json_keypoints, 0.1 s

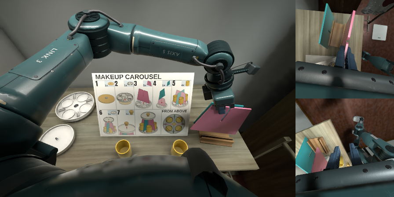R 317 -377 241, -7 25 -97, -97 -25 0, 25. L 436 -127 233, 8 -41 -91, -98 -20 0, 4. Base. Head 19 48. Camera 104 25 583, 63 22 -74, 32 -95 0
{"right": {"points": [325.2, -406.9, 356.8, 338.8, -371.6, 240.7, 295.1, -383.0, 240.9]}, "left": {"points": [426.7, -77.4, 341.8, 424.5, -129.2, 232.9, 448.2, -124.4, 232.8]}, "base": [0.0, 0.0, 0.000], "head": [0.331, 0.838]}

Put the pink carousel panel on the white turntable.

{"right": {"points": [325.0, -406.3, 357.2, 338.6, -371.1, 241.1, 294.9, -382.5, 241.3]}, "left": {"points": [422.2, -37.7, 375.5, 422.5, -89.4, 266.8, 442.0, -85.0, 266.6]}, "base": [0.2, 0.1, 0.000], "head": [0.333, 0.837]}
